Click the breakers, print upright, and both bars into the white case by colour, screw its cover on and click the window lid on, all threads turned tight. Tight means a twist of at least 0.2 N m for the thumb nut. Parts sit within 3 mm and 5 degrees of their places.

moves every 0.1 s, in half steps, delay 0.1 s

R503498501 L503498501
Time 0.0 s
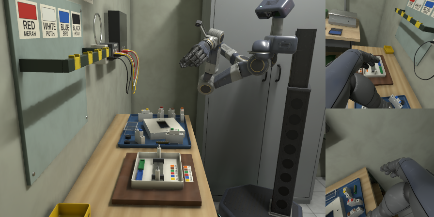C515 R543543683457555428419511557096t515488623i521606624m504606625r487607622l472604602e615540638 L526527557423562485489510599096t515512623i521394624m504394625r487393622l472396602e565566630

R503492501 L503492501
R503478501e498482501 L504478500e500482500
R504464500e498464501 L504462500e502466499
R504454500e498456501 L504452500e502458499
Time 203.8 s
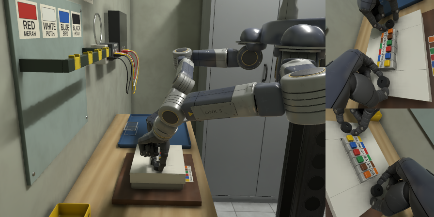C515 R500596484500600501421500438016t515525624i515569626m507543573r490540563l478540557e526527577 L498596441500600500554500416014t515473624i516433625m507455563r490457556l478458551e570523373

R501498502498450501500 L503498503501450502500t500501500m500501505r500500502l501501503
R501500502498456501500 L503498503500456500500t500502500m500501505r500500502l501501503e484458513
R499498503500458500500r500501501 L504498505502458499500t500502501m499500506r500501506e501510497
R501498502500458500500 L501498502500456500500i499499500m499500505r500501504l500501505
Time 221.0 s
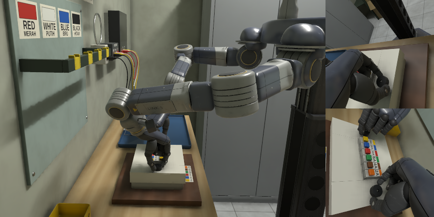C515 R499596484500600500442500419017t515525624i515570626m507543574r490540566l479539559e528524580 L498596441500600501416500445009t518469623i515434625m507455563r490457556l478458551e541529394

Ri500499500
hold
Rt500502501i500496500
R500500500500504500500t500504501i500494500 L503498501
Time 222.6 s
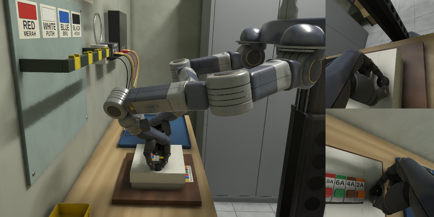C515 R499596484500600500410500543010t514529624i516563625m507544567r490540560l479540554e523538551 L498596441500600501414501449010t516469623i515435625m507455563r490457556l478458551e538529396

Rt504510498i501491497m500500497l500501498
Rt504506499i500495499m500501498r499501498
Rt503505499i500496499m500501499r499502499l500501500
Rm500500501r500501501 Lt495493498i503513496
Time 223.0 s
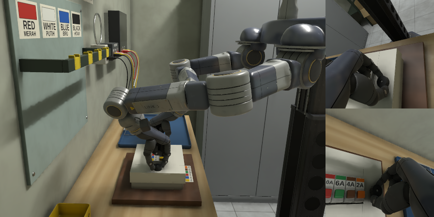C515 R499596484500600500410500544011t515529624i516564626m507544564r490541557l479541552e523538550 L499596441500600500414501449010t516469623i515435625m507455563r490457556l478458551e538529396

R501496497m500500502l500500502
Rt502504499m500500502r500500502
Rt502506499i500493498 Li502512497
Rt502507499i501492498
Rt502508498i501491497m500500499r500500499l500500499
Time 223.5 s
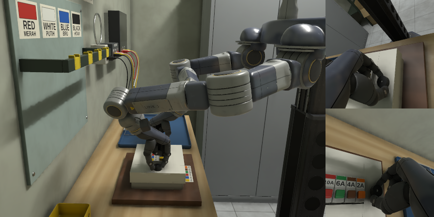C515 R499596484500600500410500544011t515529624i515565626m507544566r490542559l478541554e523538549 L499596441500600500414501449010t515470624i516435625m507455563r490457556l478458551e538529396

R502498499500498500500t502505499i501494499 L502498499498498501500t497496499i501507498
R502498499500490500500t500501500i500499500m499500500r500500499l501500500 L502498499498492501500t499499500i500501500
R503496501500482500500t500498500i500501500m500500501r500500501l500500501 L502498499500484500500t500501500i500499500e506496493
R501496502500476500500t500497500i500502500r500500501 L503498501500478500500t500503500i500498500
R501496502500474500500t500496500i500503500 L503496501500474500500t500503500i500498500
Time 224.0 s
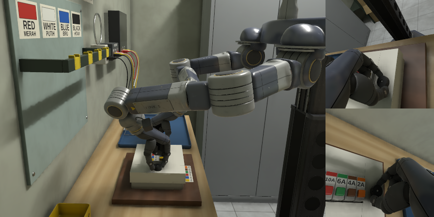C515 R499596484500600500407500537012t515528625i515566626m506544565r490542558l478541553e522537551 L498596441500600500418500443011t515470624i515433626m507455563r490457556l478458551e539529395

R503492501500472500500t500496500i500504500 L503490501500472500500t500503500
R503484501500472500500t500498500m500500502r500500502l500500502 L503484503500472500500
R502476504498474501500t500499500r500500503e499480529 L503476503501474502500m500500501r500501501l500500501
R503470503498476501500m499500506r500501503e499476527 L501470502501478502500t500501500i500499500m500501503r500502502l500501502e515484485
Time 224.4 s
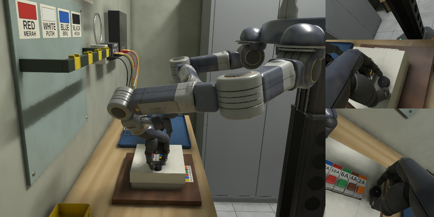C515 R499594483500600501401500517018t515524624i515570626m507544566r490542560l478541554e522535557 L499594441501600500431500427015t515473624i515432626m507455563r490457556l478458551e543529391

R503470503500482500500r500500502l500500502e500480520 L501468502500482500500t500502501m500501506r500501504l500501503
R501474502500488500500m500500502r500500502e500486515 L503474501500486500500m500500506r501503504l501503504
Rm500500502e500492509 L503486503m499500506r500501506l501501505
R501496502500498500500m500500502r500500502l501500501 L503494501t500501500m499501505
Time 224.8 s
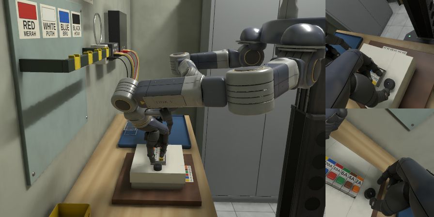C515 R499588483500600500400500502019t515524625i515571626m506544572r490542563l478541557e522531561 L498588441500600500443500418017t515475624i515431626m507456568r490459559l478460554e547526387

Rr500498503l501498502 Lr500499503l501500503
Rm500500502r500499501l501500501 Lm500500502r500500502
Rr500499501l500499501 Lr500500502l500500502
Lr500500502l500500501
R504500505l500499501 Lm500500501
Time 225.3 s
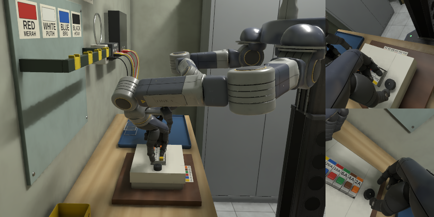C515 R499588483500600500400500501019t515524625i515571626m506544574r490541565l478540559e522530562 L498588441500600500443500418018t515476624i515430626m506457573r490460565l479461559e547525387

hold
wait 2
Rt500499500
Rt500494501i501508501m499500508
Rt500482502i503519502m499508528
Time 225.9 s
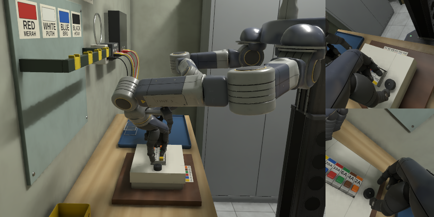C515 R499588484500600500400500501019t515523625i515571626m506544575r490540566l478539559e522530562 L498588441500600500443500418018t515476624i515430626m506457574r490459566l478461559e547525387

Rt500471500i506529500m498534546
Rt500471497i505525497m501557540
Ri502516496m501554521
Ri503507498m501529504
